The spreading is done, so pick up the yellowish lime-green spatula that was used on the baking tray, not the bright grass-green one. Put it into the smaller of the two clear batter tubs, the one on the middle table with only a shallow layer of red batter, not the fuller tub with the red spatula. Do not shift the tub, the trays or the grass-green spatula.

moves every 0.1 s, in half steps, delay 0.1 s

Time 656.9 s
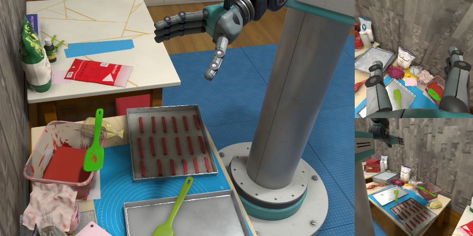C542 R509595404430526434429476566106t500436622i519562623m500562623r481562623

hold
Ri500502499r500502499
Ri500509496r500509496
Ri500512494r500512494
Ri500520488r500520488
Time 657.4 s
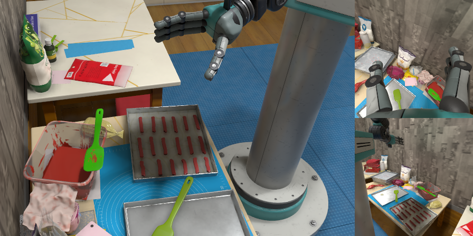C542 R509595404430526434429476566106t500436622i519564622m500562623r481564622

hold
Ri500513490r500513490
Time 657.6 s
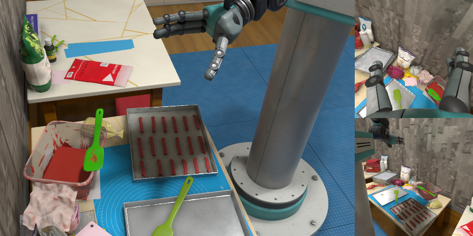C542 R509595404430526434429476566106t500436622i519574618m500562623r481574618

Ri500506495r500506495
hold
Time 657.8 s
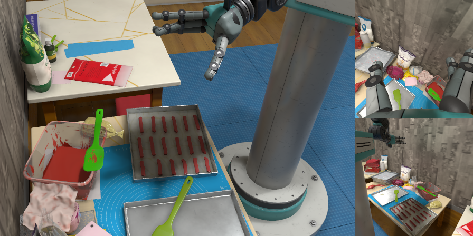C542 R509595404430526434429476566106t500436622i519583611m500562623r481583611

hold
R497508504502500499500t500504500m500496500
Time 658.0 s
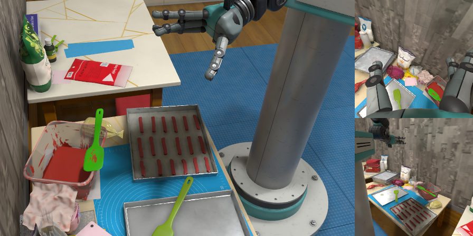C542 R509595404430526434429476566106t500436622i519585610m500562623r481585610

R495518507505502497500t500507500m500493500
R491532513511504495500t500510500m500490500
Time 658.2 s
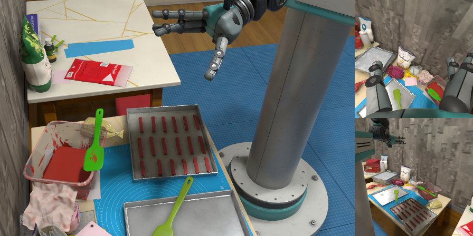C542 R508596404430527434429476566106t500438622i519586609m500560624r481586609

R487548520516506492500t500511500m500490500
R487566527521506489500t500510499m500489499
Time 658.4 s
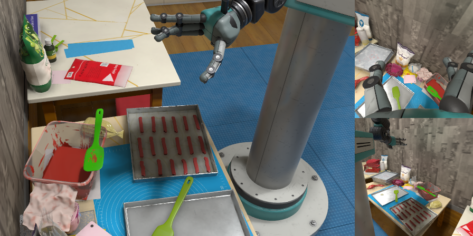C542 R508599405429530436430475566099t500442622i519586609m500556624r481586609

R487580533524506486500t500508499m500489498
R491588536525504483500t500506499m500489495
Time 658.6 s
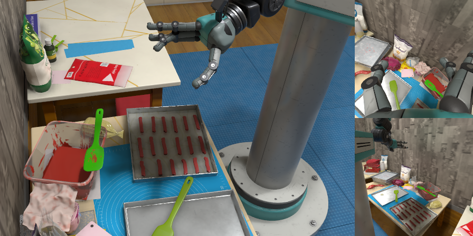C542 R506606408429537440430473566086t500448622i519586609m500549624r481586609

R494594537526502480500t500506499m500490491
R500598536525500479500t500506497m500490488
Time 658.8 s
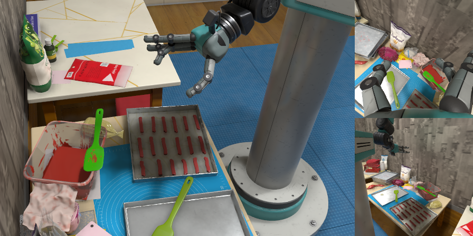C542 R505616412430547446430471565075t500452622i519586609m500542622r481586609

R506598535525498479500t500508495m500490490
R512596532522494478500t500509492m500490494
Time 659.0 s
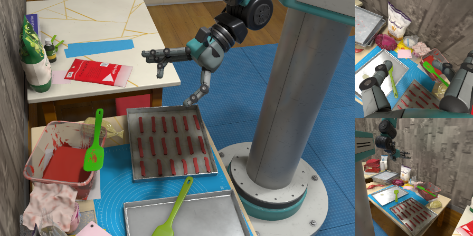C542 R505627416434557451427470562065t500455621i519586609m500535616r481586609

R516596528517492476500t500509489m500491497
R521596523512488474500t500510490m500497499
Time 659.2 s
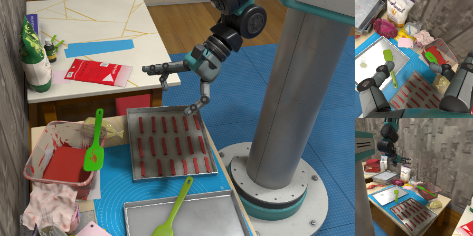C542 R506641420442569456423471557052t500461617i519586609m500528610r481586609

R527598518510486475500t500509493m500496500
R531598513506484477500t500507496
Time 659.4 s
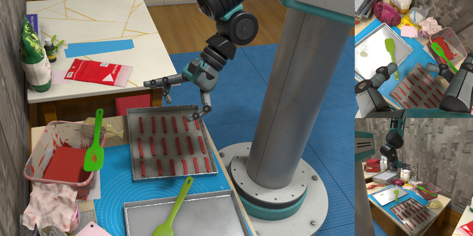C542 R509652423451575456418477552043t500468610i519586609m500525609r481586609

R530598512504484478500t500506499
R530594510502486481500t500496504m500497499
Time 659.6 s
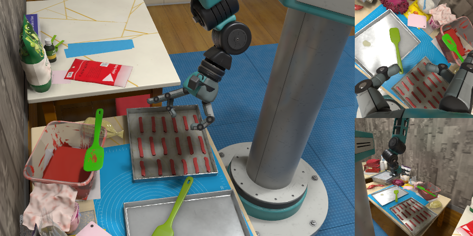C542 R512663424460580456413483547037t500472607i519586609m500524610r481586609

R528590506499486485500t500504501m500499500
R522580504498490487500
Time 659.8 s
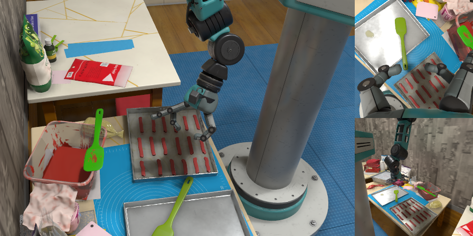C542 R516673425468583454410488542036t500471609i519586609m500523609r481586609

R517568503498494492500t500505498
R512552501
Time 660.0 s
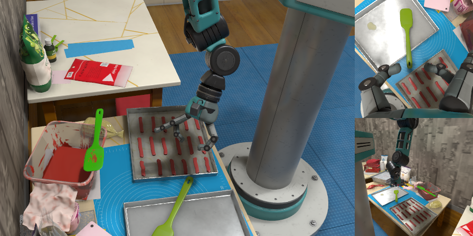C542 R518681425473584453408492539033t500474609i519586609m500522609r481586609

R508536503500498500500
R504520503
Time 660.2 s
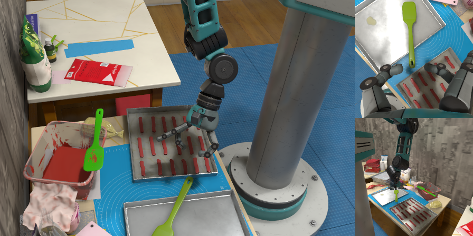C542 R519686425474584452408493538032t500475608i519586609m500523609r481586609

hold
hold
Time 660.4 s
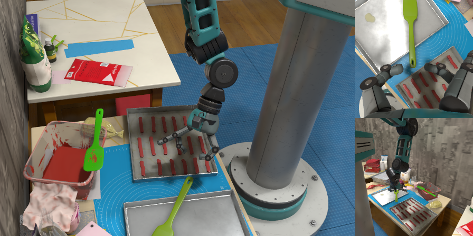C542 R519688426474584452408493538032t500476608i519586609m500523609r481586609

R499500498
R499508498505500497500
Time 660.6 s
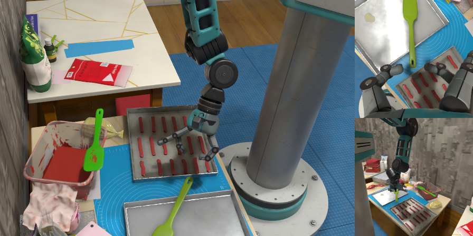C542 R519688426474584452408493538032t500476608i519586609m500523609r481586609

R499516498511500495500
R497522499514502493500
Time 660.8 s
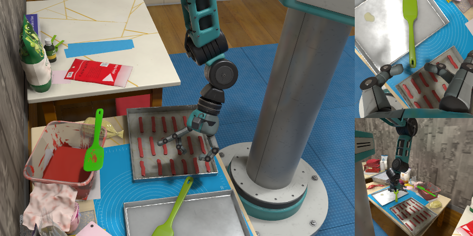C542 R519690425475585454408493537032t500476608i519586609m500523609r481586609

R497530499521502492500
R497540499526502489500
